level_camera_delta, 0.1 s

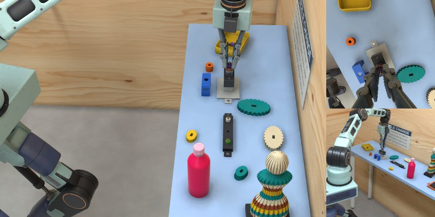R 143 900 1114, 0 100 0, 98 0 -22, 11. Base. Camera 1723, -3 69 72, 100 5 0

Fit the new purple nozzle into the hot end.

R499502499499553500489 B500500500
